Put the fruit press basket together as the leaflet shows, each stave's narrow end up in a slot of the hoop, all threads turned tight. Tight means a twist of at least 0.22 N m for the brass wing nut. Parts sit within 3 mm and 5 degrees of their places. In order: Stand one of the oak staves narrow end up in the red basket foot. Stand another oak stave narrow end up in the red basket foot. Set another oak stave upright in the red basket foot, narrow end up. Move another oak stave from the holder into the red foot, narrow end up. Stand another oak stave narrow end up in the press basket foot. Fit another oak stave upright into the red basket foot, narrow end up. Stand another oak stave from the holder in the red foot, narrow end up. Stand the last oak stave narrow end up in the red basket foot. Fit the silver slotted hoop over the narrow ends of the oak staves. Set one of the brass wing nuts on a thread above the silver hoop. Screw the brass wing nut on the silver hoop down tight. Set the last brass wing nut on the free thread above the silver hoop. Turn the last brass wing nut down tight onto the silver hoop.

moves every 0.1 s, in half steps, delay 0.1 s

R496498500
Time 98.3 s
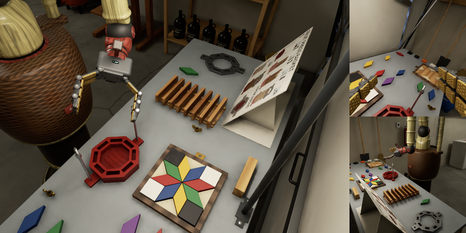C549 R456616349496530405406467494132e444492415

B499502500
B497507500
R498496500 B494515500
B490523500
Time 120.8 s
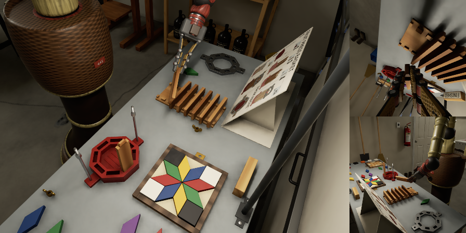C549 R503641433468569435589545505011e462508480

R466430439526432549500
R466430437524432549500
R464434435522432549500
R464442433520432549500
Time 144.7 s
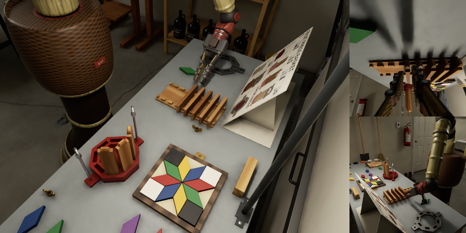C549 R528663444458565437584501445020e493532485

R488518488
R488518490
R490514490
R492510492
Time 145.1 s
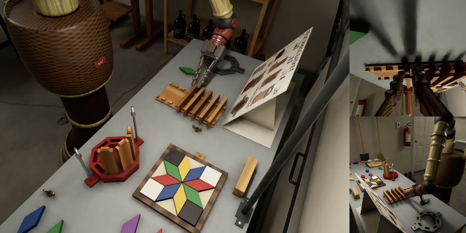C549 R526668441458565437584501445020e494536483

hold
R496498498
R496496498498500500481
hold
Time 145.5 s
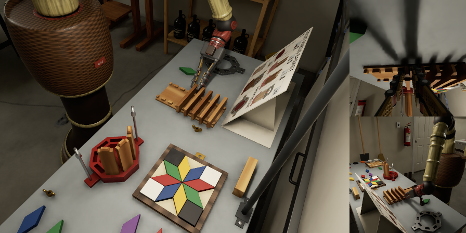C549 R526669440458565436584500445020e494536483

R498496500500500500500
hold
R498496500
hold
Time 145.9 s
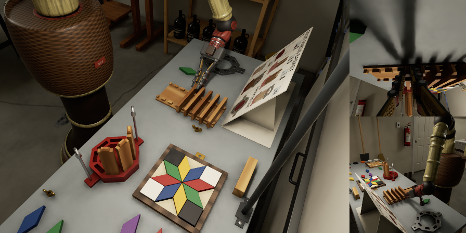C549 R526669440458565436584500445012e494537483

hold
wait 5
R494498498
hold
hold
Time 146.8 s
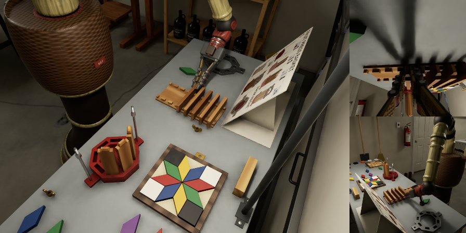C549 R526669440458565436584500445011e494537483

hold
R496488498
R496474498
R496452498500500498500
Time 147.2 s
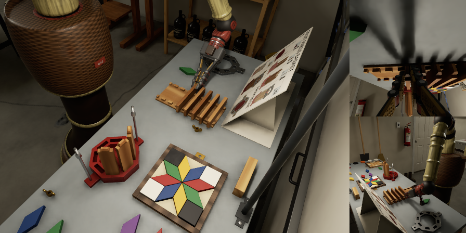C549 R525668440458565436584500445011e494536483

R492434496498502494500
R486414487495506484500
R477400479493512472500
R469388469491518460500
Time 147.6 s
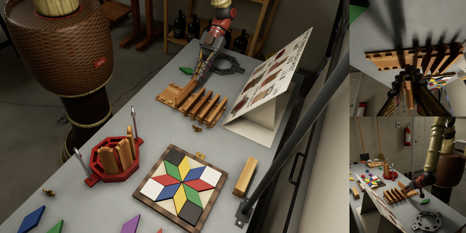C549 R523651437464568436581489443011e487517482

R463382463490522454500
R461378461490524450500
R461380463492524450500
R463380463494524450500
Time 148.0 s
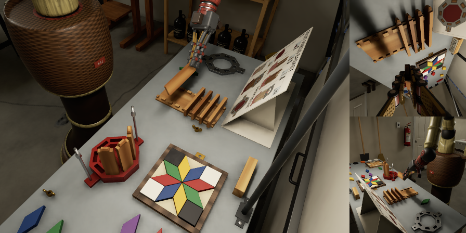C549 R516627430480575437562459433011e468489477

R461382461496526450500
R459384458500526450500
R458388456502526450500
R452400452504526452500
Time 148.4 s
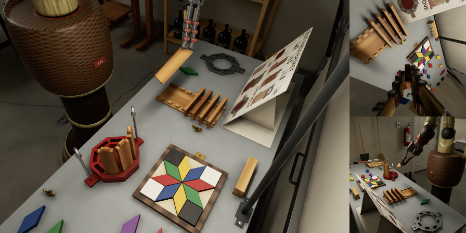C549 R508604421497579439530442424011e443468473

R448412448506528452500
R442428440508528452500
R436440434510528452500
R429454429512528452500
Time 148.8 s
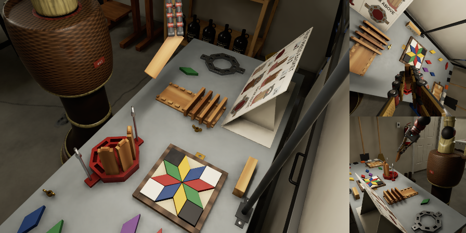C549 R499590411512581442498442418011e423459472

R423464423514528452500
R417478419516528455500
R413488413520528455500
R409496411522526455500
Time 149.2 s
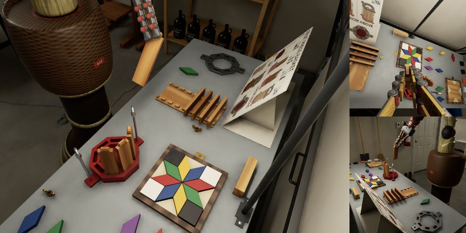C549 R483584395529581448464459416011e402454472

R409498409522526457500
R415508417521526463500
R427516425521522467500
R444538444517516477500
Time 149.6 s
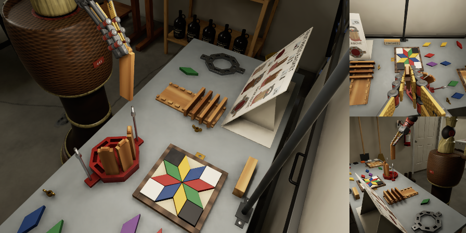C549 R464587375546577457440492421011e396455465

R461558463511512484500
R481580483
R494592498
R500600506
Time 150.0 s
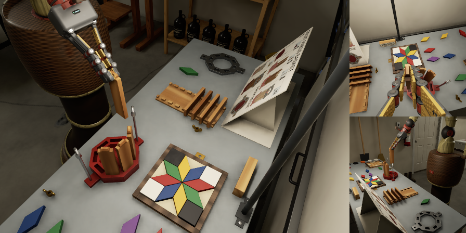C549 R459600369550576459435501424011e398460455

R500600506
R500594504
R500580504
R500556504
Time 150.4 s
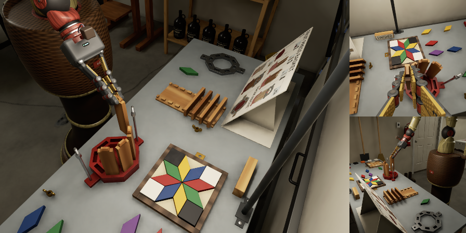C549 R459620369550576458435500424011e403474445

R500534506
hold
R500502504
hold
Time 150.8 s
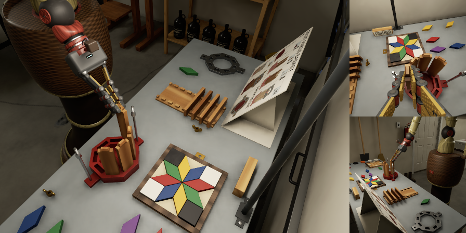C549 R459627370549576458435500424011e405480441

hold
hold
hold
R500496504
R502496506
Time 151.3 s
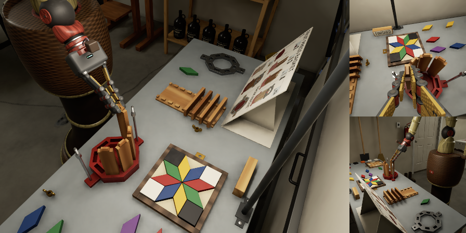C549 R459627370549576458435500424011e405480440

hold
hold
hold
R498500500
R500504498
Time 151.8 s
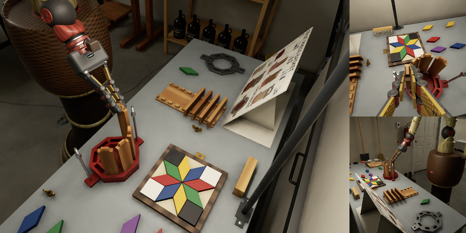C549 R460627370549576458435500424011e405480441

R500508496
R502512496500502500500
R502516496
R502520496
